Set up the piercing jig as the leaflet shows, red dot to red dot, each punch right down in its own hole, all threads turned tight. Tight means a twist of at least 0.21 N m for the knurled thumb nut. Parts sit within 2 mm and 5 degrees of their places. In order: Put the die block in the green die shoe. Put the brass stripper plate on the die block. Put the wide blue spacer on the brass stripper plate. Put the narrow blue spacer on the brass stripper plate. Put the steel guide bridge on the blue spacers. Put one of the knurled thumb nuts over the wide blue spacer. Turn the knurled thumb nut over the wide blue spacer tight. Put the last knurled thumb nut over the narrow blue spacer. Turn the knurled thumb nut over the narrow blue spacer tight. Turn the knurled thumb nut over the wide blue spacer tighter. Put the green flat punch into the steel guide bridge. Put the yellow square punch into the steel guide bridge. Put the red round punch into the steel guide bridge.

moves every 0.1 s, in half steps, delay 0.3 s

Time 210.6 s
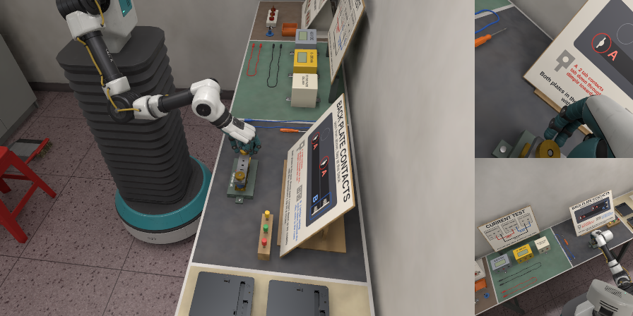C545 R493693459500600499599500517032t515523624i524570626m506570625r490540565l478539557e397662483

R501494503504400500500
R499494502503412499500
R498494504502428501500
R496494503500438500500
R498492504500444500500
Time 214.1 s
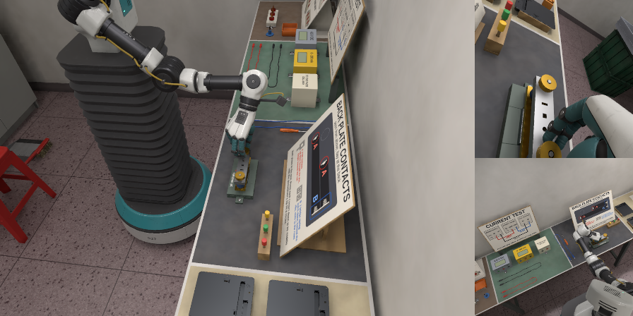C545 R493693459501600499439500421024t514527624i524565625m506566625r490542559l479540553e434647510

R497494501i499495499r500501497
R497494501502498501500t503509498i499496499m500498499r500500499
R497494501502484501500t501503500i500499500m500499500r500500501l500500501
R497496501499464502500t500499500i500501500m500501500l500499501
R499496502499432502500t500497500i500503500m500504500r500500501
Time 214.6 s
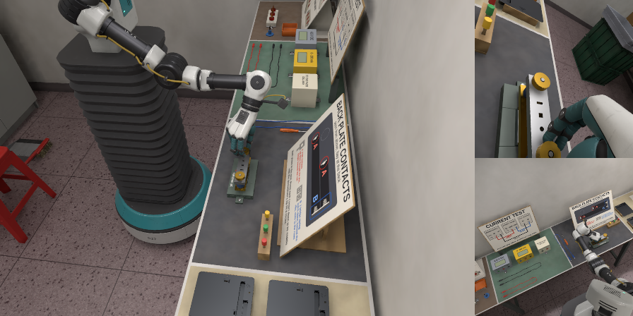C545 R493693459501600500438500422022t514528624i523565625m506565624r490542557l478541552e434647510

R498496504500404500500t499497500i500504500m500504500
R496496503500388500500i500503500
R496496503500382500500t500499500i500502500r500500502l501500502
R499496502500382500500
R499498502500380500500l501498503
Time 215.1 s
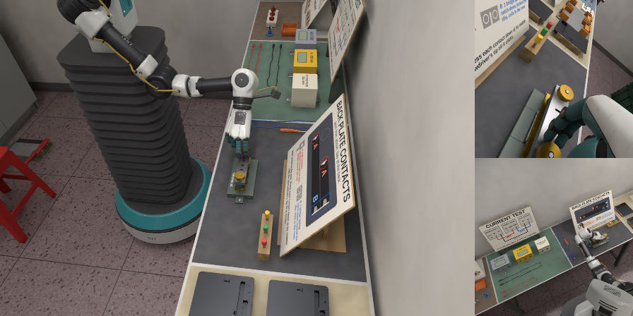C545 R493693459500600500499500400030t514524625i523569626m506569625r490542558l478540553e419661511

R499498502500384500500m501501501r500500502l501498503
R498496504500386500500
R500496504501388498500t501500500r500500502l500500502
R501496503503390499500r500500502
R499496502504392500500r500500502l500500501
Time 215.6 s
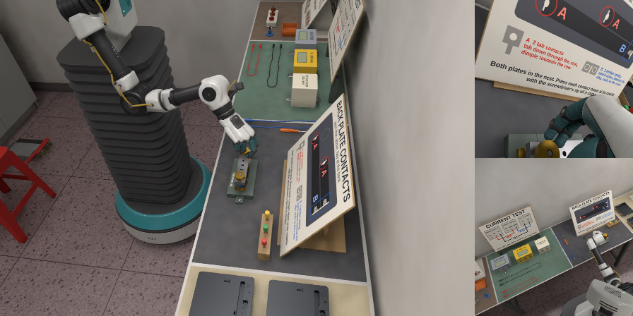C545 R493693459499600499587500451031t514524624i523570626m506570625r490542562l479538557e400667497

R499496502503396499500l500500501
R499496502503398499500r500499501l500500501
R499494502502396501500r500499501
R501494503504398502500
R501494503504412502500r500499501
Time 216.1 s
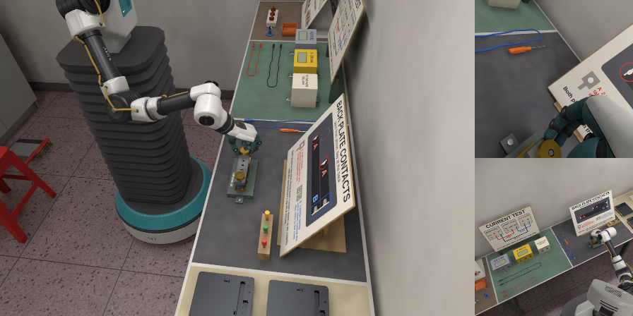C545 R493694459500600499590500544031t515524625i523570626m507570626r490542564l478538559e401657479

R500494504502430501500l501501501
R496494503500438500500
R496492503500444500500r500500501
R498492504500466500500
R497494505
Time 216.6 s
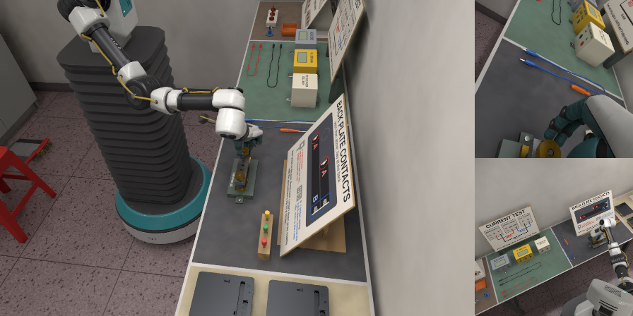C545 R493694459500600500536500593031t515524625i523570626m507570626r490540566l479539560e422642479

hold
hold
R497496501500500500500
Rt500502500i500498500m500498500
R498496504500504500500t500505499i500497499m500497499
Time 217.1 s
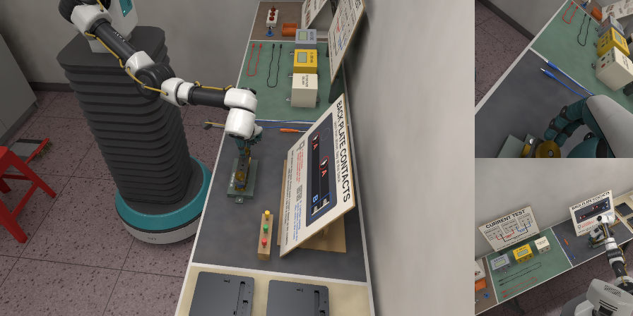C545 R493693459500600500522500598031t515524625i523570626m507570626r490540566l479539560e428637480

R498494504500510500500t501516496i499492498m499492497r500500498l500500498
R496494503500528500500t500506499i500497499m500497499r500500499l500500499
R497496501498550499500t501513497i499493499m500494498r500500497l500500498
R496496503498564499500t502521493i499489497m500490496r500500497l500500497
R498496504500572500500t503522493i499488497m499489496
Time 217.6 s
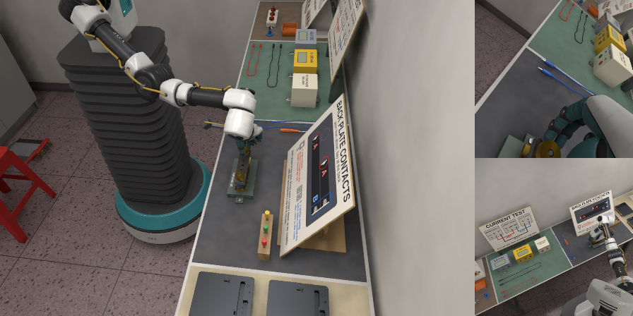C545 R493693459500600500531500595023t515528624i523567625m506567625r490540565l479539559e425640480

R498496504500584500500r500500497
R499496502500596500500t503519494r500500497l501501498
R498496504501602498500t502517495i498491498m500491497l501501498
R498496504499602497500t502514496i498492498m500492498r500501497l501501498
R501496503498602499500t502513496i498493498m500493498l500500498
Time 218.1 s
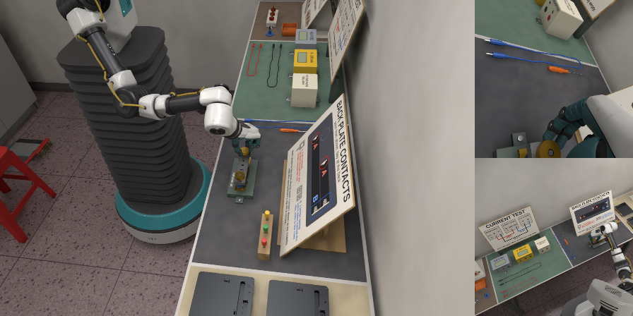C545 R493693459499600500585501552021t515530624i524565625m506566624r490540561l479540555e403655478

R501496503500606500500t502511497i499494498m500494498r500501497l500500498
R499496502500610500500t501510497m500495498l500500498
R499496502500612500500t501509498i499495499r499501498l500501498
R499496502499616502500m500496499r499501499
R499496502499620502500r499502499
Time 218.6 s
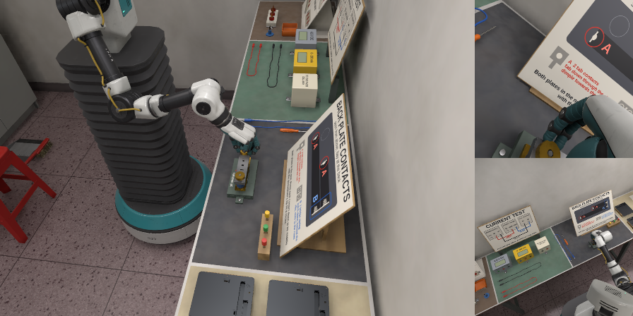C545 R493693459500600501592500461022t515528624i524565625m507566625r490541557l479541552e398666493

R499496502498622504500i499496499
R499496502498622504500
R499496502499622502500t501509498
R499496502499616502500i500497499m500497499
R499496502499606502500t502508498
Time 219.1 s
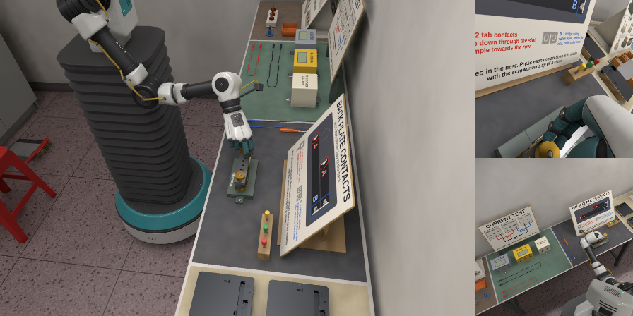C545 R493693459501600501510501401023t515527624i523565625m507565625r490543556l478542551e416663511

R497494501501578503500t503508498
R497494501501538503500
Rt504509498
Rt505511498
Rm499496498
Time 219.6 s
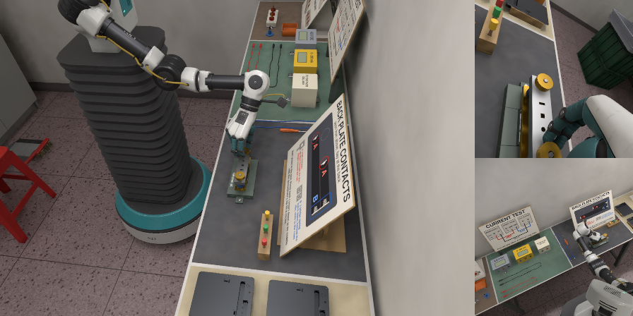C545 R493693459501600499438500422023t513527624i524564625m507566625r490543556l478542551e434647510

R497496501501490503500t502505499i500499500m500498499
R497496501501474503500t499499500i500501500m500501500
R497496501502446501500t499497500i500502500m501503500
R496496503502414501500t499497500i500503500m500504500
R496498503499392502500i500503500
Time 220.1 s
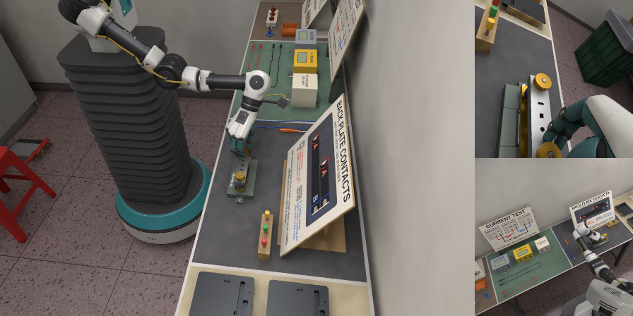C545 R493693459501600499444500417024t515526624i524565625m506566625r490543556l478542551e432649510

R496498503499382502500
R498498504500380500500r500499502l500499501
R498498504500380500500i500501500
R498498504500382500500l500500501
R498496504500384500500t501500500r500500503l500500503
